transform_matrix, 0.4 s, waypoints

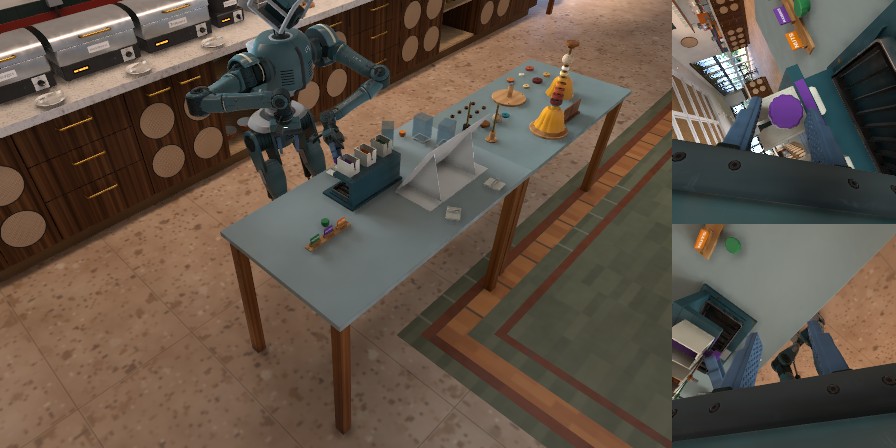R 411 -311 294, 5 3 -100, -61 -79 -6, 50. L 458 -100 166, 79 -50 -36, 0 58 -81, 48. Base. Camera 1734 -1338 1362, -55 52 -66, 70 71 -2
right matrix: 0.789 -0.613 0.050 0.411 -0.615 -0.788 0.035 -0.311 0.018 -0.059 -0.998 0.294; gripper: 0.050
left matrix: -0.619 0.001 0.786 0.458 -0.638 0.582 -0.504 -0.100 -0.458 -0.813 -0.360 0.166; gripper: 0.048
base: 0.000 0.000 0.000

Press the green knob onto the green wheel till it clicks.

right matrix: 0.956 -0.205 0.208 0.450 -0.241 -0.957 0.164 -0.323 0.165 -0.207 -0.964 0.223; gripper: 0.056
left matrix: -0.619 0.006 0.785 0.449 -0.636 0.583 -0.506 -0.094 -0.461 -0.812 -0.357 0.170
base: 0.001 0.000 0.000
